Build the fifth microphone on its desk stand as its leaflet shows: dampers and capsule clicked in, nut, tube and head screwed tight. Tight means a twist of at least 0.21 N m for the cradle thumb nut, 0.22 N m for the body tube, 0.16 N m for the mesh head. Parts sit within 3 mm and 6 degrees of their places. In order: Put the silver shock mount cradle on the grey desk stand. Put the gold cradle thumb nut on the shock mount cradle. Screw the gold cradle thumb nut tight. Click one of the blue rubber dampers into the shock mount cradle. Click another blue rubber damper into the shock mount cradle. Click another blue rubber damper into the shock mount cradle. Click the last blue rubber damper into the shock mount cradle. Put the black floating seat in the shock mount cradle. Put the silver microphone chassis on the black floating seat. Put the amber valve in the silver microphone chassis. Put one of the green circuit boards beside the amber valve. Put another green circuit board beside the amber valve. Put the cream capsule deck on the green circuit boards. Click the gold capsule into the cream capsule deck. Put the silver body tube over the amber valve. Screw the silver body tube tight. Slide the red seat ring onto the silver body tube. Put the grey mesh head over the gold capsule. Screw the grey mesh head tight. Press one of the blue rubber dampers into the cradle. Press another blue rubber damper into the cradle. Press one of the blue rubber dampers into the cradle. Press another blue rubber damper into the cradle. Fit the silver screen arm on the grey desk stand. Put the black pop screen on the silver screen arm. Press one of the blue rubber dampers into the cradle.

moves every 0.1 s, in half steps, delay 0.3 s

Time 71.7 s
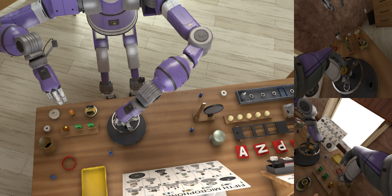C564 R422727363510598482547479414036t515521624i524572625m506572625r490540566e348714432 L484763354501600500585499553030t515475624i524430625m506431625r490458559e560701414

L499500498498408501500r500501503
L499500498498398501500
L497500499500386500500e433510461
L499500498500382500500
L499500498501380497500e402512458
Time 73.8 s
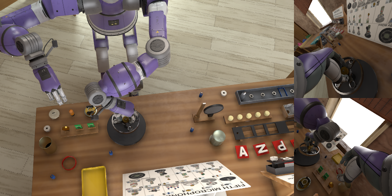C564 R422727363510598482547479414036t515521624i524572625m506572625r490540566e348714432 L484763354500600501400500504025t515474624i524434626m506434626r490460566e517704399

L498500501502502499500t502482496i499506498m500506497r500500499
L497500499500508500500t504467488i498513495m500513493r500500497
L497500499500544500500t505458480i497519491m499519490e529468503
L500500500500582500500t504460481i496520491m499520490r500500497
L502500499500606500500i496521491m499522489r500500497e576454511
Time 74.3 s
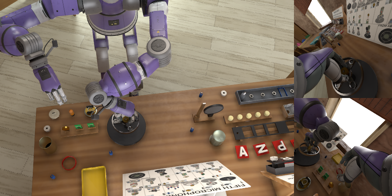C564 R422727363510598482547479414036t515521624i524572625m506572625r490540566e348714432 L484763354500600501400500506021t515473624i524437626m506437625r490460565e518704399

L502500499500608500500t506461482
L502500499500610500500t506460481r500500497
L501500502500608500500t508459480i495518493
L501500502500606500500r500499497
L503500501501608502500
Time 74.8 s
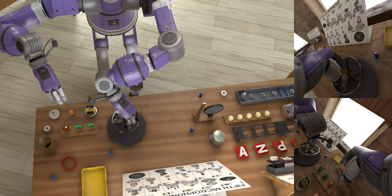C564 R422727363510598482547479414036t515521624i524572625m506572625r490540566e348714432 L484763354500600500426500567019t513472624i525440625m512437625r490460561e531696401

L503500501501608502500e578496539
L503502501501606502500t507460480i497520491m494523488r500499499
L503502501500594500500
L503502501501582502500e522492515
L503500501501568502500t506460481i496520492r499499499
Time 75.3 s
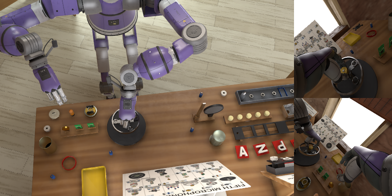C564 R422727363510598482547479414036t515521624i524572625m506572625r490540566e348714432 L484763354501600500522500597019t515471624i523438626m511436625r490459557e556694411

L503500501501542502500
hold
hold
L503500501500500500500
hold
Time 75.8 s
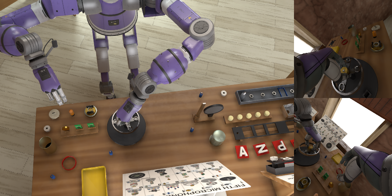C564 R422727363510598482547479414036t515521624i524572625m506572625r490540566e348714432 L484763354500600500572500569019t516471624i525438625m511436625r489457556e559694413

hold
L503500501502512499500
L502500499502526499500t506460480i496520492m494524487
L502502499502534499500
L500500500501534502500
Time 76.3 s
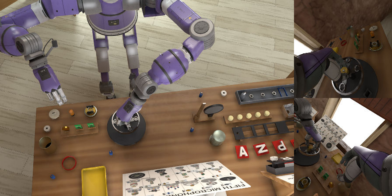C564 R422727363510598482547479414036t515521624i524572625m506572625r490540566e348714432 L484763354500600499574501568019t516471624i525438625m511436625r489457556e559694413

L502500499501522502500t504460481m498522489
hold
Lt500462481m501518491
Lt496465482i496520491m506513493
L503498496500502500500t491470484i496520491m505514492
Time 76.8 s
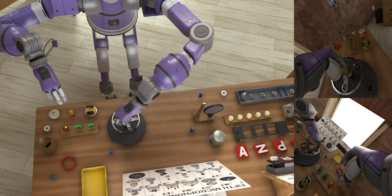C564 R422727363510598482547479414036t515521624i524572625m506572625r490540566e348714432 L484763354500600499588501548016t521470624i525438625m504439625r489457556e559699413

L501498497500514500500t489470485m503517491
L501498497500526500500t488469485i495518493m502520490
L501498497500534500500
L499498498502534499500t488468484i494515494m500521489e483514489
L503498494500520500500t490467483i495511495m494524487
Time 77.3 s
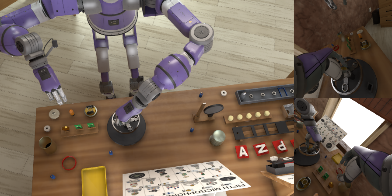C564 R422727363510598482547479414036t515521624i524572625m506572625r490540566e348714432 L484763354500600499590501544010t527464622i527441625m503439625r489457556e559701413

L503500494500508500500
L504500491
hold
Lt492466483
L503498489500500500500
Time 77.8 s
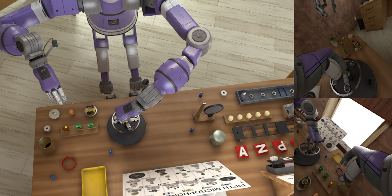C564 R422727363510598482547479414036t515521624i524572625m506572625r490540566e348714432 L483763355499600500597501523012t521467624i524443624m510436626r489457556e557704412

L504498491500512500500
L504500491500526500500
L503500494497534499500t491466483
L503498494497532499500
L502498495500522500500
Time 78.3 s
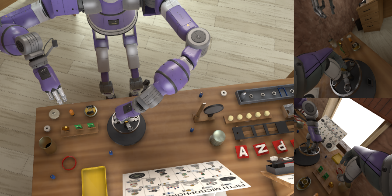C564 R422727363510598482547479414036t515521624i524572625m506572625r490540566e348714432 L483763356499600500599500513012t521467624i523443624m509436626r489457556e555706411

Lt490466483i498510496
Lt501466482i498511495m495520490
hold
L499498485497500499500
L502498487497512499500t499470484i498511496m501524489
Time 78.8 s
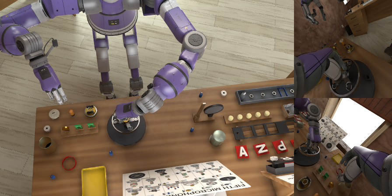C564 R422727364510598482547479414036t515521624i524572625m506572625r490540566e348714432 L484763357500600501600500497006t518464623i522450621m508436625r489457556e553708409

L505498493500526500500t497473485m502521490
L506498494500534500500t496473485i497514494m502522490e468500483
L507500496499532498500t496472484i495516493m497523489
L509498495499520498500
Lt496472484
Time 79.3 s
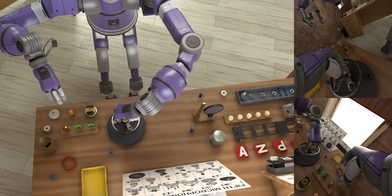C564 R422727363510598482547479414036t515521624i524572625m506572625r490540566e348714432 L483763356499600500599501483000t525456620i525447624m510441625r489457556e550709408

Lm497521489
Lt496474485i490518492
L510500492501500497500m497522488
L509502491501512497500i491520491
L507502492499524498500i495522490
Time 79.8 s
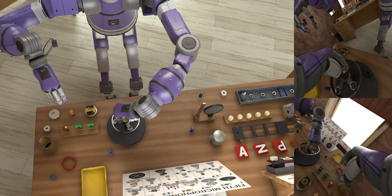C564 R422727363510598482547479414036t515521624i524572625m506572625r490540566e348714432 L482763357499600500596501471000t524452619i528445625m506443626r489457556e546708406

L506502494499532498500
L506502494499532498500
L506500494500522500500i496523489
hold
hold
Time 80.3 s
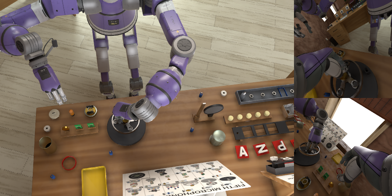C564 R422727363510598482547479414036t515521624i524572625m506572625r490540566e348714432 L482763357499600500587501451000t524450619i522443626m505446625r489457556e540709404

Lt498476485i495524489m499518489
L509500491501500497500
L508500493501512497500
L508500493499524498500t498476485
L506500494499532498500
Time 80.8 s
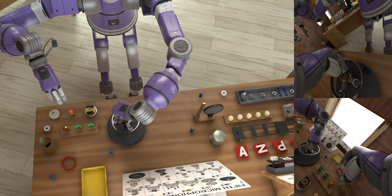C564 R422727363510598482547479414036t515521624i524572625m506572625r490540566e348714432 L482763357498600500584501446000t522449619i525443626m506448624r489457556e538710403

L507500496499532498500
L509500495499520498500t500477485i493525489m499516490
hold
L509498495501500497500
Lt504480487
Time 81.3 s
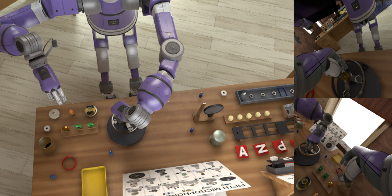C564 R421727363510598482547479414036t515521624i524572625m506572625r490540566e348714432 L482763357498600500569501428000t517446618i525445626m506451623r489457556e529710401

L507500496m499516490
hold
hold
hold
L502500499500500500500
hold
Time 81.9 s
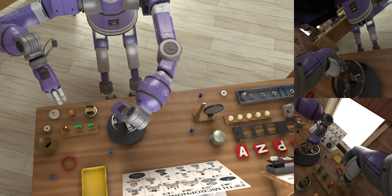C564 R422727363510598482547479414036t515521624i524572625m506572625r490540566e348714432 L482763357499600500568501427000t517444617i525450625m506451623r489457556e528709401

Lt503481487i494518492m498516491
Lt502481486i494517492m498515491
L504500498t502481485i495518492
L500500500500500500500t501485488i497517493m498513493r500499498
Lt500492493i499513495m498508496
Lt499499497i502509496m498504499r500499498
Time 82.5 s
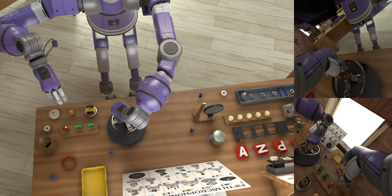C564 R422727363510598482547479414036t515521624i524572625m506572625r490540566e348714432 L481763357498600500568501426000t516444617i524449626m506452623r489457556e528710401

L504500498t499506501i504504499m500499502r500499498
L500500500500500500500t498514504i501495502m501496504r500499499
Lt498512504i501495502m501496503r500501502
Lr501501504
Lt497510503r501502505
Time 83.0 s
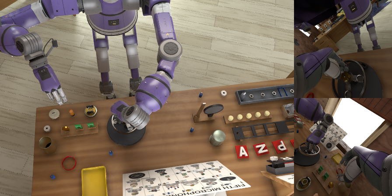C564 R422727363510598482547479414036t515521624i524572625m506572625r490540566e348714432 L481763357498600500567501426000t514447616i525454624m503454623r489456554e528710401

Lt497509503i502497501m500497501
L504500498t497512503i502495501m500494502r500501503
L505500497501498497500t496520504i503487503m500485503r500501505
L505500497501496497500t496526504i502480503m500481502r500501506
Lt496529505i501482503m500482501r500501505
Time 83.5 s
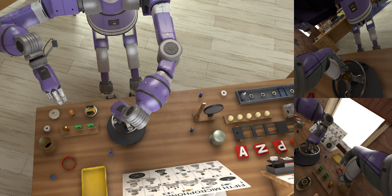C564 R422727363510598482547479414036t515521624i524572625m506572625r490540566e348714432 L481763358498600500567501426000t515450616i526450626m504453625r490458558e528710401

Lt498532508i500481501m501489500r500500503
Lt499533509i499483498m501494499
Lt499532509i499483497m501498499r500500501
Lt498531509i500482496
Li500493499m501500500
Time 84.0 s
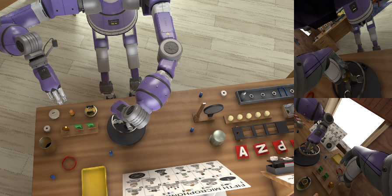C564 R422727363510598482547479414036t515521624i524572625m506572625r490540566e348714432 L482762358499600500568501427007t516459614i525441628m504432627r490460565e528709401

Lt496524507i500503501
L508520493t494524506i500506502
Li500506500
Lt493526504
L506516494502500499500t493528504i499501499m500500499
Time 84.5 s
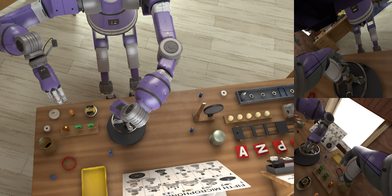C564 R422727364510598482547479414036t515521624i524572625m506572625r490540566e348714432 L481761358499600500569500427024t520467621i525426626m506430626r490460566e528708401

L506508494t492529504
L506498494t491530503
L507492492500496500500t491530501
L509492488497464499500t490531500
L504498491500426500500t499499499e587498521
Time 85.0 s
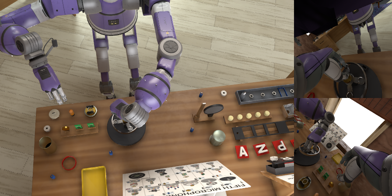C564 R422727364510598482547479414036t515521624i524572625m506572625r490540566e348714432 L481760358500600501568500427023t519468624i524430625m506430625r490460566e528708401

L506498494500402500500t503484499
L506498494501396502500t505482499
L505498493499396503500t503489499e594484542
L504498491499396503500e577468540
L503498494499402503500e557460533
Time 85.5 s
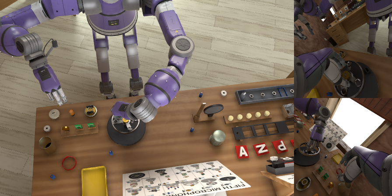C564 R422727363510598482547479414036t515521624i524572625m506572625r490540566e348714432 L483759356502600500593499463044t512488626i524430625m506430625r490460566e542707404

L502498495499410503500t500499500
L501500497499418503500
L499500498498422501500
L498502501500424500500e501490502
L498502501500420500500e494532494
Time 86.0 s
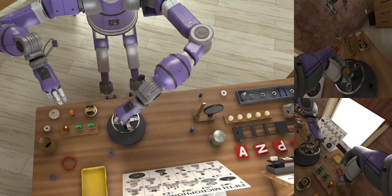C564 R422727363510598482547479414036t515521624i524572625m506572625r490540566e348714432 L484759354501600501588499547033t515477625i524430625m506430625r490460566e559700413

L500504500500404500500e480548484
L501502497498392501500
L499500498498388501500
L499504498500400500500
L498512501499438498500e450506475
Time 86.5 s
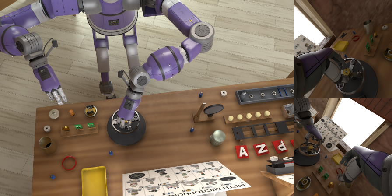C564 R422727363510598482547479414036t515521624i524572625m506572625r490540566e348714432 L484759354500600501533499594033t515477625i524430625m506430625r490460566e558700413

L500514500
L503516501
L501516502502500499500
hold
hold
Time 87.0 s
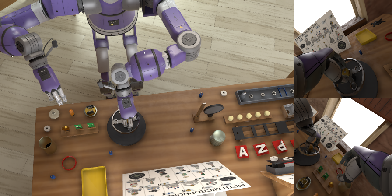C564 R422727363510598482547479414036t515521624i524572625m506572625r490540566e348714432 L484761353499600499468500595033t515477625i524430625m506430625r490460566e546703406

hold
L500500500
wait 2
Lt500495500i500504500m500503500
Lt500494500i500505500m500504500
Lt500494500i500505500m500504500
Lt500500499i500505500m500505500
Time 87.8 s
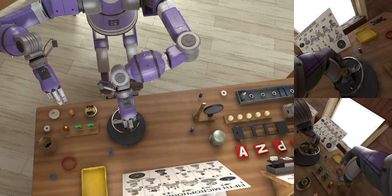C564 R422727363510598482547479414036t515521624i524572625m506572625r490540566e348714432 L484763354500600500468500595032t515477625i524430625m506430625r490460566e546704406

L500502500500502500500i500505500m500504500
Li500505500m500504500
L499500503i500499500m500505500
L499500503500502500500
L499500503500514500500t501495500i499505499m500502499
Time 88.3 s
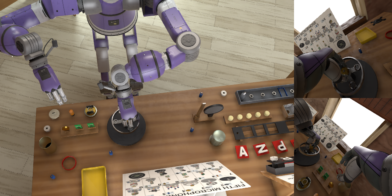C564 R422727363510598482547479414036t515521624i524572625m506572625r490540566e348714432 L484763354500600500468500595024t515475624i524437626m506437625r490460566e546704406

L498502501500526500500t502484496i499511497m500507496r500500498
L498500501500534500500t503475492i498516495m500512494r500500497
L498500501500532500500t502473490i497516494m500513494
L498500501500522500500t500477492i497515495m499511495r500500497
Lt500475491i497516494m499512495r500500497
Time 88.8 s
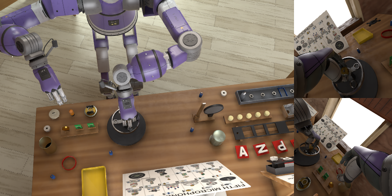C564 R422727363510598482547479414036t515521624i524572625m506572625r490540566e348714432 L484763354500600500477500597021t515473624i524437626m506438625r490460566e548704407

Lt499475491
Lm500511495r500500497
L498500501501502502500
L498500501501520502500r500499497e510492506
L498500501500534500500
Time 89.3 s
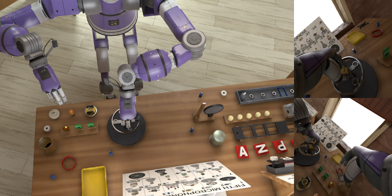C564 R422727363510598482547479414036t515521624i524572625m506572625r490540566e348714432 L484763354500600500493500600019t517472624i524437626m505439625r490460560e552704408

L498500501500528500500
Lt497475491r500499498
hold
hold
L498500501500514500500
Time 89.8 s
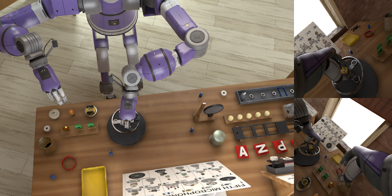C564 R422727363510598482547479414036t515521624i524572625m506572625r490540566e348714432 L484763354500600500510500600019t518472624i524437626m505440625r490459557e554703410

L498500501500526500500t495475491r499499500
L498500501500522500500
hold
hold
L498500501500506500500t494475491i498517494m501510496
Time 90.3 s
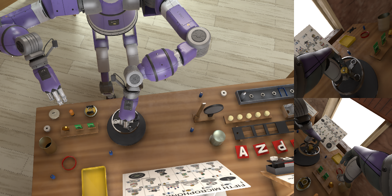C564 R422727363510598482547479414036t515521624i524572625m506572625r490540566e348714432 L484763354500600500521500598019t518472624i523437626m505440625r490457556e556703411

L498500501500512500500
Lt493475491
hold
hold
Lt496487496i498508497m500505498
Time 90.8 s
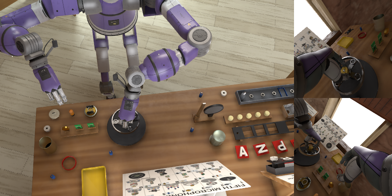C564 R422727363510598482547479414036t515521624i524572625m506572625r490540566e348714432 L484763354500600500526500597019t518472624i524437626m506440625r489457556e557703412

Lt501500500i499500500m500501500
Lt500501500i500499500m500499500
Lt500501500i501499500m500498500
Lt499502500i500498500m500498500
Lt499502500i500497500m500498500
Lt498504500i500494500m500493500r500502504
Lt498502500i500496499m501493499r500501505
